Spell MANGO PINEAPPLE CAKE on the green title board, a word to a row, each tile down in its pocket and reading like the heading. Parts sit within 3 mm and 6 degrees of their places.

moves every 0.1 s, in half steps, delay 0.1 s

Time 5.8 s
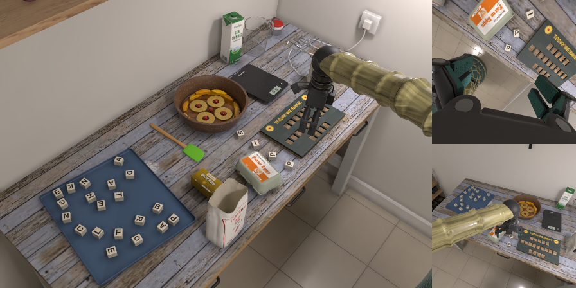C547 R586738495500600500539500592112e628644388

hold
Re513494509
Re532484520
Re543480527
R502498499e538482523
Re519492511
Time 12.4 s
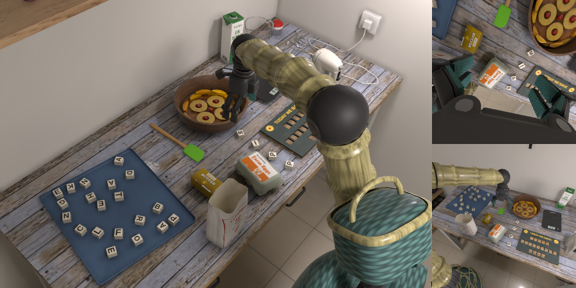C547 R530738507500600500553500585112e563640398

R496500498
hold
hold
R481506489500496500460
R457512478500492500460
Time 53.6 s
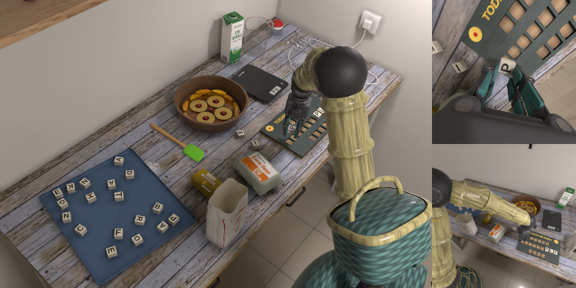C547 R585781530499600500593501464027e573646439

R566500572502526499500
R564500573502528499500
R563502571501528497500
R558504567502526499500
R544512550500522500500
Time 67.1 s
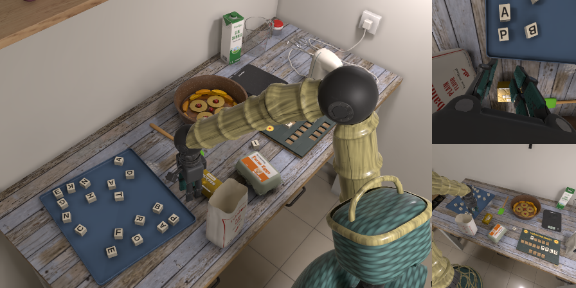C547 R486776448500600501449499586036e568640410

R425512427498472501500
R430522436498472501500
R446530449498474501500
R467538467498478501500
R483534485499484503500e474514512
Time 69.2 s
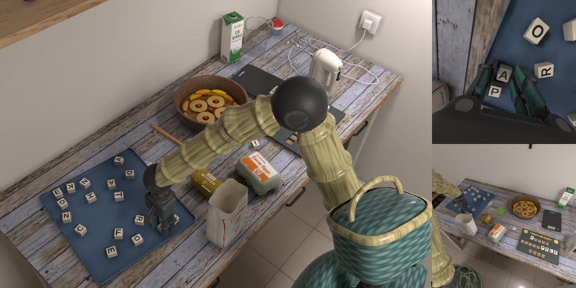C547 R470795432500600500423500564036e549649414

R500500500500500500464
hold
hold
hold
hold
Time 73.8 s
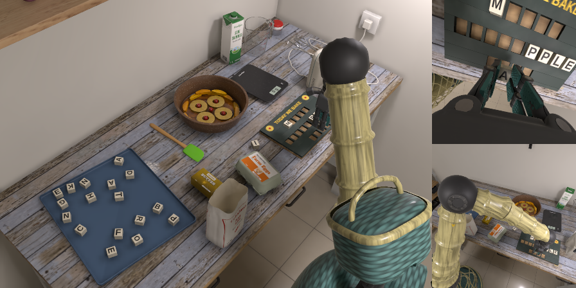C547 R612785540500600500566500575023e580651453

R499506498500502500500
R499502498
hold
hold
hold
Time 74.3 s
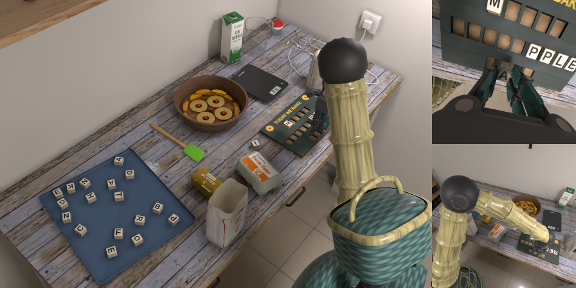C547 R612786540500600500567500574023e579651453

R500500500
hold
R499500498
R501506497
R502514499
R502518499
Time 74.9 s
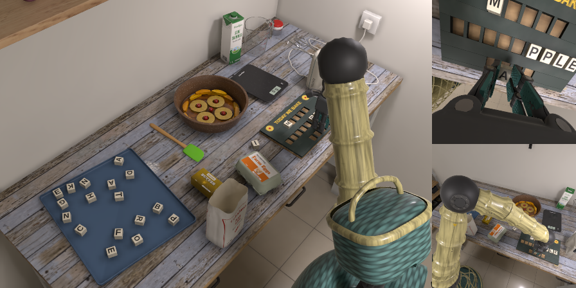C547 R612787540500600500567500574023e580651454

R500520500
R499518498
R499518498
R499514498
R500510500
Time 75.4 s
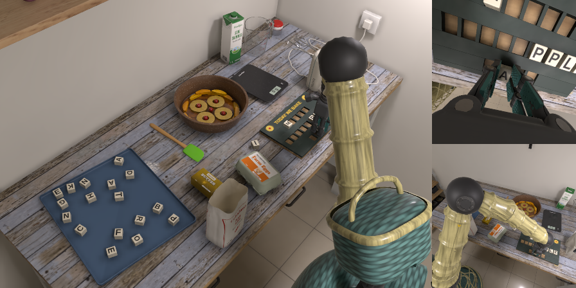C547 R612793540500600500567500575023e581653457

R500506500
R500504500
hold
R502502499
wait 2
R500502500500498500513
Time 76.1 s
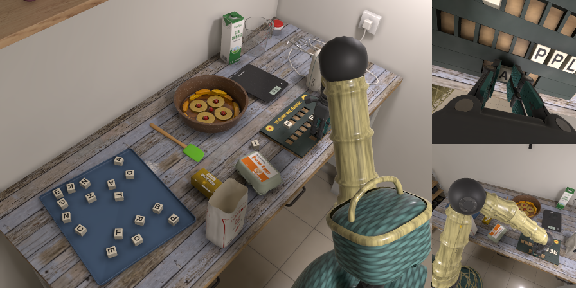C547 R612794540500600500567500575023e581653458

hold
R502502499500500500500
hold
R498486497500500500504
R496464498e486490478
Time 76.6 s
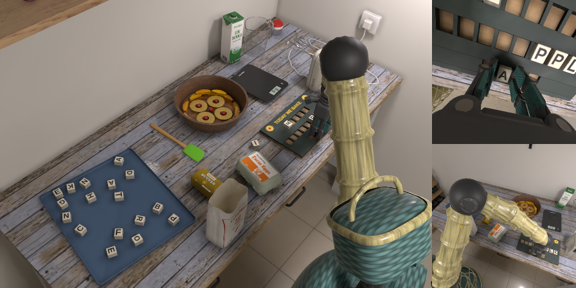C547 R612794540500600500566500575039e582653458

R478450495500502500500
R447448489500506500500
R421458484500510500500
R403474479500512500500
R396486479500514500500e419510455
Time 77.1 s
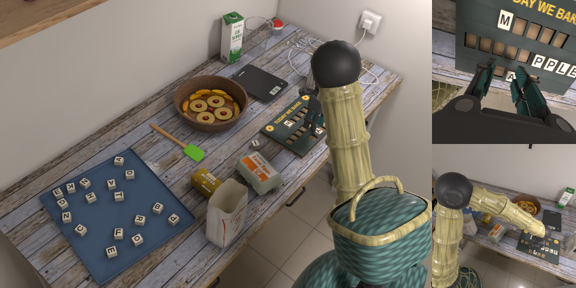C547 R599782537500600500570500571040e569650446

R393494478500516500500
R390498478498516501500
R393500478498516501500
R396500479500516500500e430522457
R393500478500516500500e430526455
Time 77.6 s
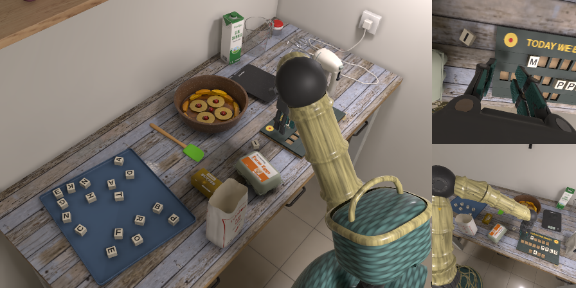C547 R570781532500600500580499560040e547656434

R390498478499514503500e436526456
R393498478499514503500
R396500479498516501500
R393500478500516500500
R393500478501516502500
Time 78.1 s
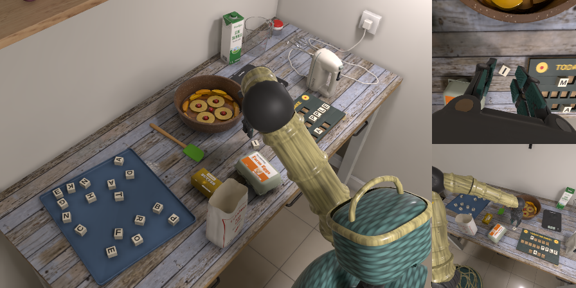C547 R541781526501600500588499548040e530664421

R395498477499516503500e477512472
R393498478498516501500e497498485
R395498482500514500500e512488497
R394498480501514502500e510492501
R393498478499516503500e504498502
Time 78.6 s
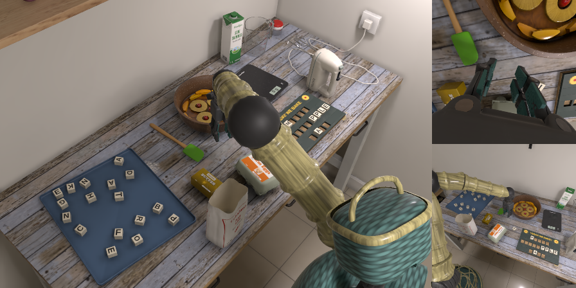C547 R511781520501600500594499534040e527665416

R393500478499516503500e500502504
R393500478499516503500e495506508
R396498479498516501500e496506512
R394498480500514500500e485514510
R394500480501514502500e483518511
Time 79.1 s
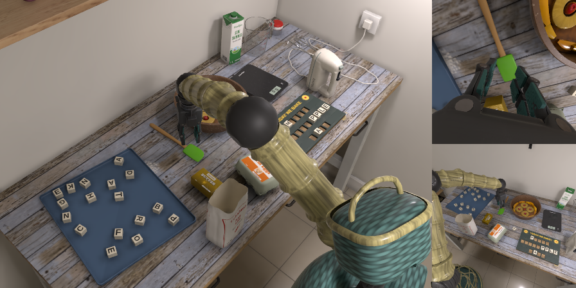C547 R482781515501600500598499519040e524667418

R393500478501516502500e479524509
R393498478499516503500e482524516
R393498478499516503500e473530513
R394500480500516500500e469536515
R393502478500514500500e471538518
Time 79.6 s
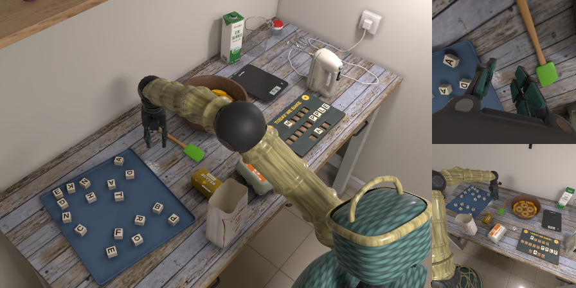C547 R453781509501600500600499504040e517676421

R400502481499514503500
R407504481499516503500
R423512483501514502500
R443522489501512502500
R469522496499508503500e492520517
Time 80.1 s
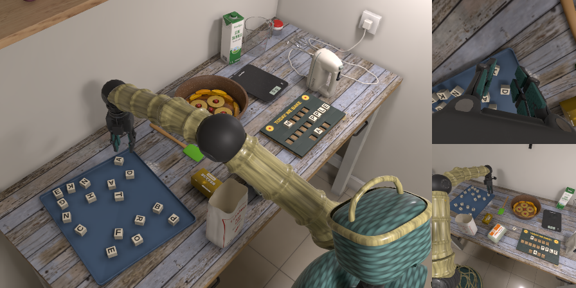C547 R428783504501600500600499491040e508688423

R490518499499506503500e505502523
R500512500e507496515
R499508498e502500506
R498504497
R502500499
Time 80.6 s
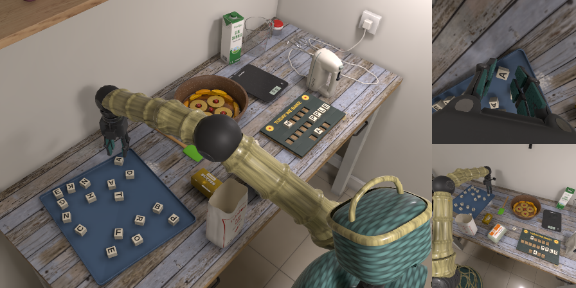C547 R425787504500600500599500487040e508689426

R503498501
hold
hold
hold
R502510499500504500500
R502522499500506500500
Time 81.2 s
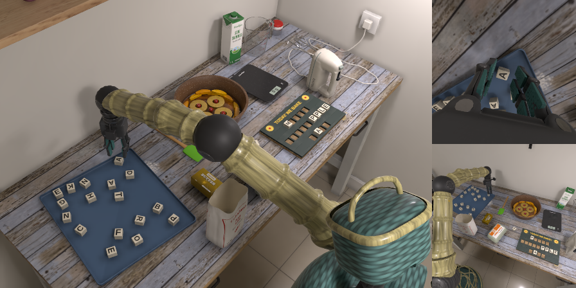C547 R425787504499600500599501487040e508689426

R500528500
R500526500
R500520500
R500514500
R500508500
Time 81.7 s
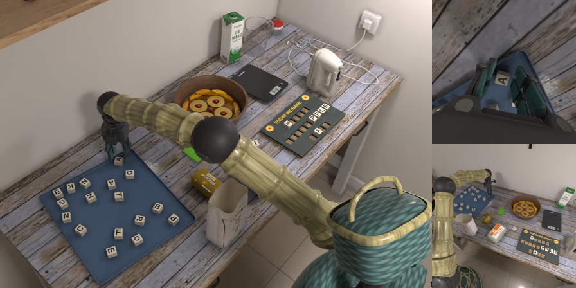C547 R426794504500600500599500484040e507692427

R500504500
hold
R499500498500502500460
hold
hold
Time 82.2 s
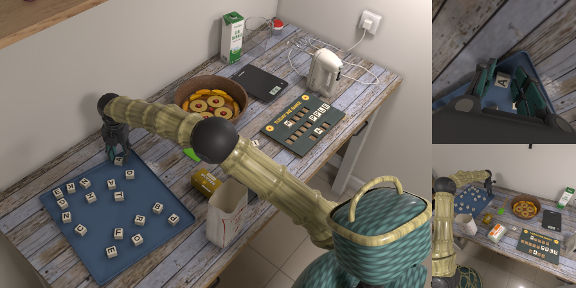C547 R425795504500600500599500484029e506692427

hold
hold
hold
R502476499
R504452500
R526436500
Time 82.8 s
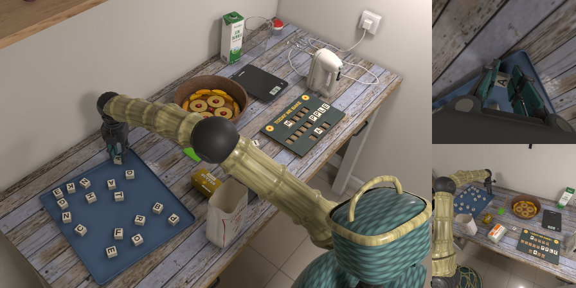C547 R426790504499600500599501484027e508690426

R552436502
R580450506
R600466507
R608482509
R610490512
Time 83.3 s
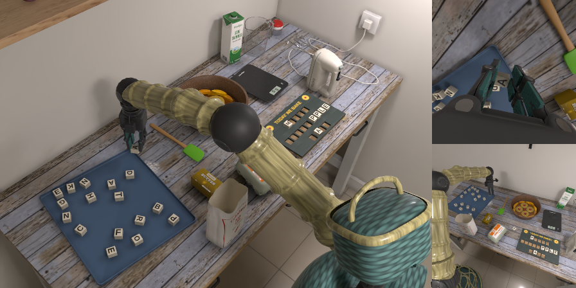C547 R448779505499600500599501484027e521672422

R610498515
R610498515e543460496
R610500519e544462498
R608498520501500497500e547464506
R610500522
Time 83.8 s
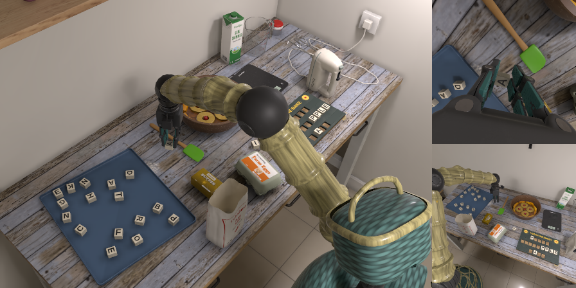C547 R478778510499600500599501484027e534660422

R609500525
R607500526
R607498529
R606498532
R604498533
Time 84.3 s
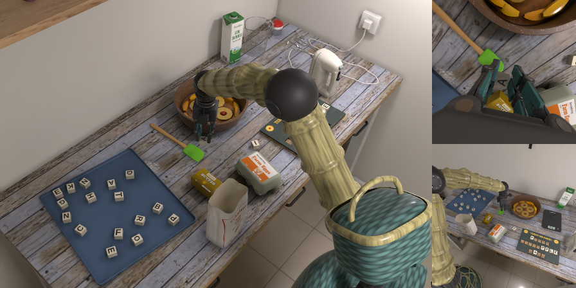C547 R507778517499600500599501484027e550652428

R603500534502504499500
R603500538502508499500
R601500539499514498500
R601498542499518498500
R601500542501520497500
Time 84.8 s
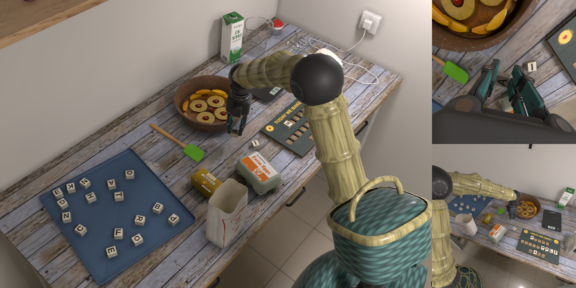C547 R535778528499600499597500474027e563648436

R600498545502522499500
R598498549502522499500
R598500549502520499500
R597500551502520499500
R596498552499520498500
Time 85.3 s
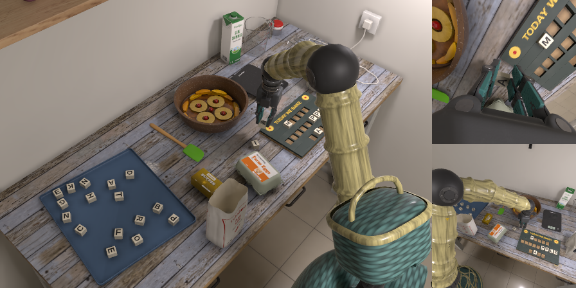C547 R563778541499600500590501456027e573648445

R594500554499520498500
R592504555502520499500
R586508552502522499500
R575514547502520499500
R553524535502516499500
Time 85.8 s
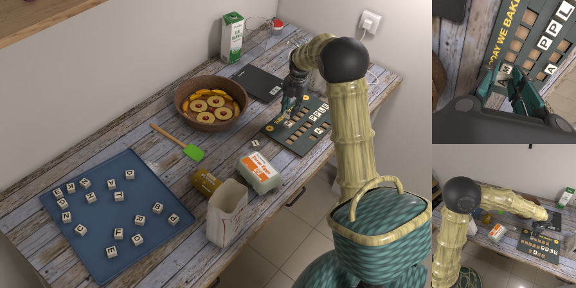C547 R587780555500600500580500439027e582653457

R531530523502514499500
R513526509501510497500
R503518501500506500500
R499508498500502500500
R499502498
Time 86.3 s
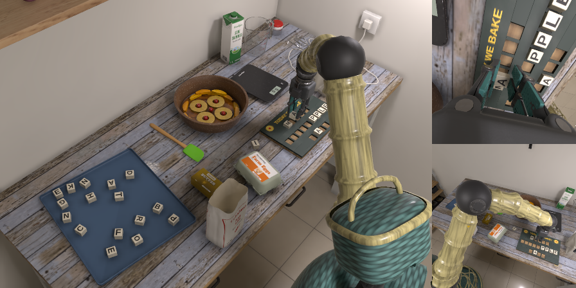C547 R591786558500600500574500433027e582656463

hold
R499500498
hold
hold
R499512498
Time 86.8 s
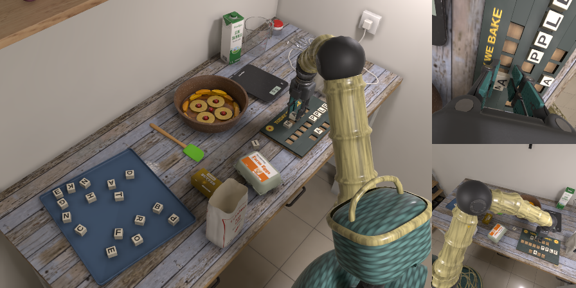C547 R591787558500600500575500433027e581656463

R497524499
R499528498
R499522498
R499514498
R499510498
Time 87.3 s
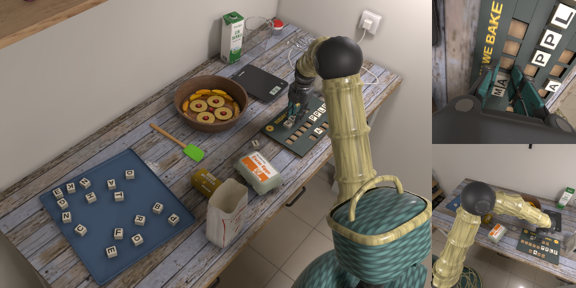C547 R591793558500600500575500433027e581658466

R500506500
R500504500
hold
hold
R499504498500500500510
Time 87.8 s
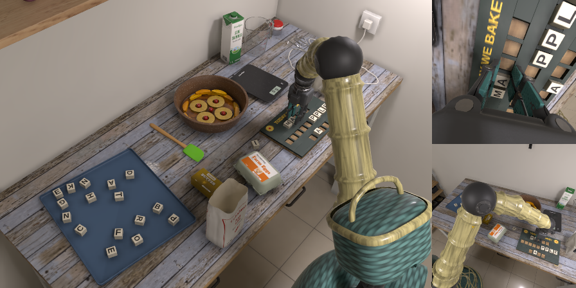C547 R591794558500600500575500433027e582659466

R499504498500500500509
R500502500
hold
R499486498502500499504
R498464497
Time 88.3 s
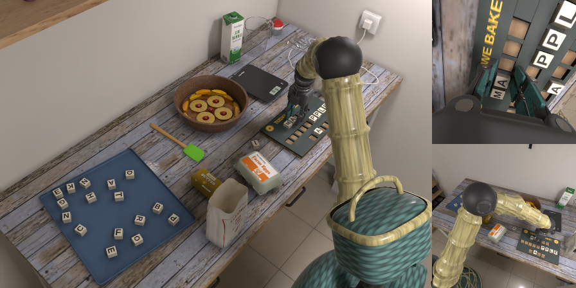C547 R591793558500600500575500433040e581658466

R480448487500496500500
R455446472500490500500
R432458458500480500500
R415474450500472500500
R410486446500468500500
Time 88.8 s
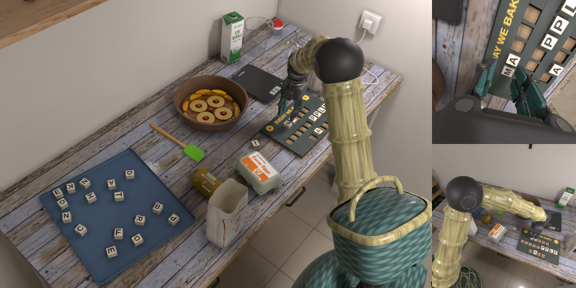C547 R577782550500600501583500444040e577652453

R408494445500468500500
R407498444498468501500
R407498444498466501500
R409500444498466501500
R408500445498468501500
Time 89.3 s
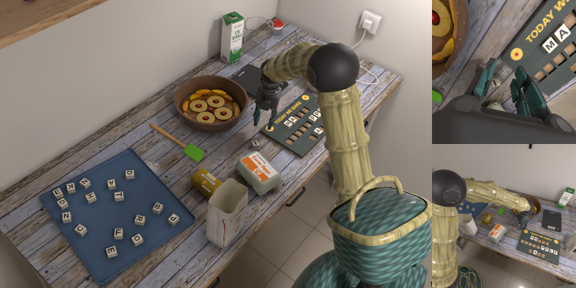C547 R552781535500600500596500473040e571648443

R405500445500468500500
R407498444500466500500
R409498444498466501500
R410500446499468503500
R408500445499468503500
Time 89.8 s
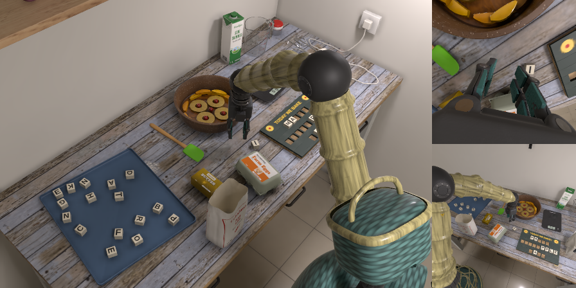C547 R527781520500600500600500504040e564648435

R407498444498468501500
R408498445498468501500
R409500447501468502500
R408500445501466502500e470508479
R407498444498466501500e470510483
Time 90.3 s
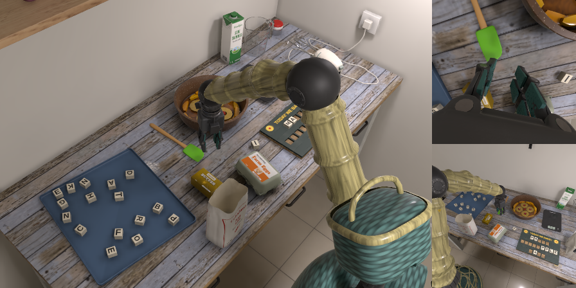C547 R501781505500600501594499535040e556649428

R408498445498468501500
R409500447498468501500
R408500445498466501500
R408500445501468502500
R408500445499468503500
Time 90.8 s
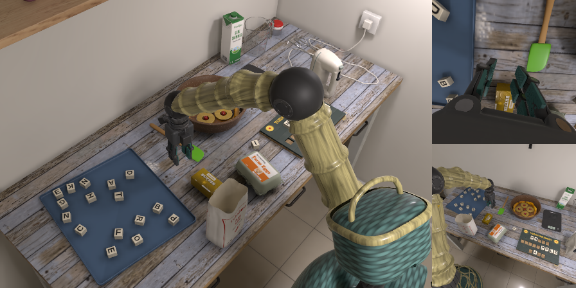C547 R476781490501600501579499562040e547653425

R409500444498466501500
R409498447498468501500
R408500445499468503500
R409500444501468502500
R409500444500468500500
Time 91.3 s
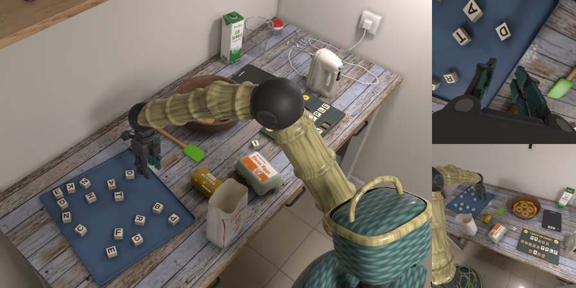C547 R450781475500600500556499583040e537659423

R408500445498466501500
R409500447499466503500
R409500447499468503500
R408500445501468502500
R408502445500468500500
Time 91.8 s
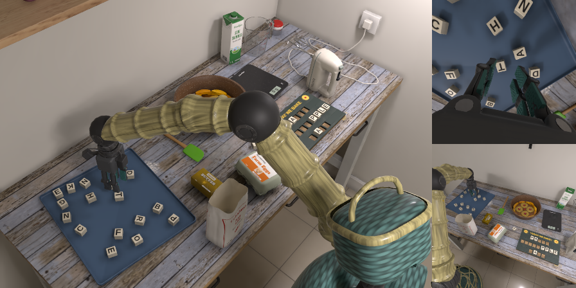C547 R425781461500600501527499596040e524669421

R408500445498468501500
R409500447499468503500
R410500446499466503500
R410500446499466503500
R416504452501468502500
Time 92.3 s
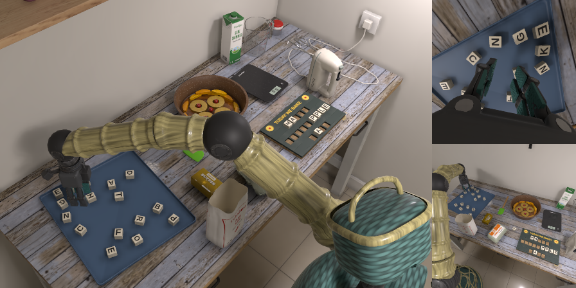C547 R400781446500600500496500600040e510684420

R431510459500472500500
R452518469498476501500
R472520482499482503500
R490518495499488503500
R497512499501494502500
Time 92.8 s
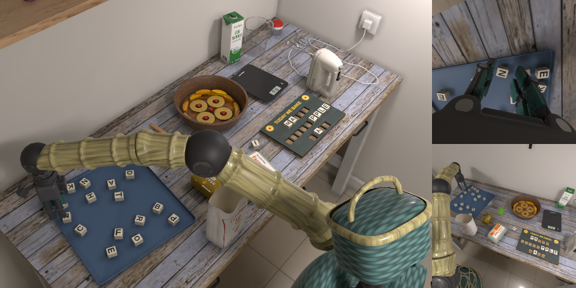C547 R388785439500600500476500597040e502695419

R500508500
hold
R502500499
hold
R501500502
hold
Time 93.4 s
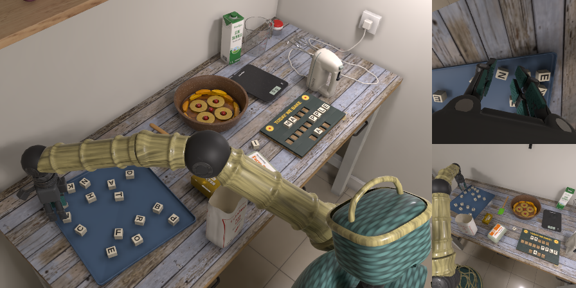C547 R388787439500600500475500597040e502695419

hold
hold
R500500500
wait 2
R503512501
R503524501
R501530502500498500500
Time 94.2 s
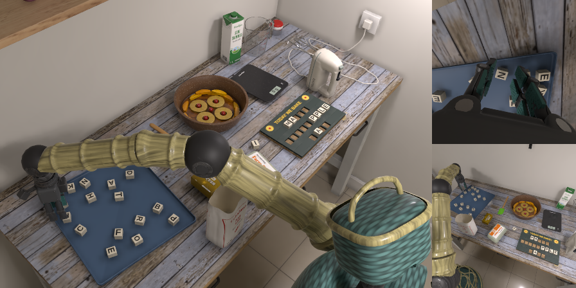C547 R388788439500600500475500597040e502696419

R501528502
R502524499
R502518499
R500510500
R500504500
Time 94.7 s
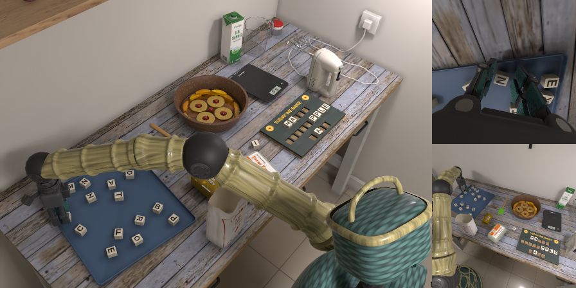C547 R388795439500600500474500597040e501698420

hold
R499500498500500500460
hold
hold
hold
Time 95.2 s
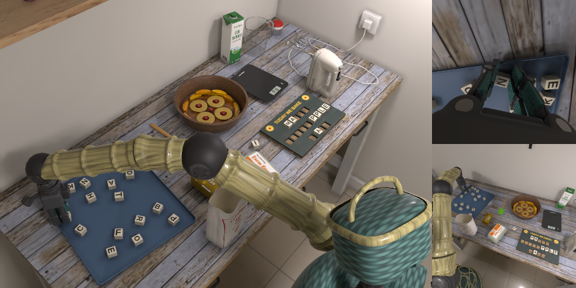C547 R388795439500600500474500597027e500698420

hold
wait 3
R502476499
R506452501500502500500
R523436514500508500500
R543434527500514500500
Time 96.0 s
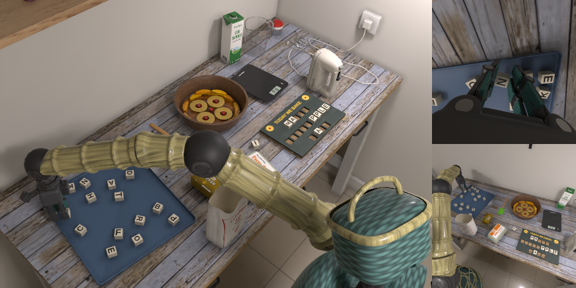C547 R390787440500600501477499597027e504693420

R567448540499522498500
R584466548499528498500
R590484554499530498500e556432506
R591490556499530498500
R591494553499532498500
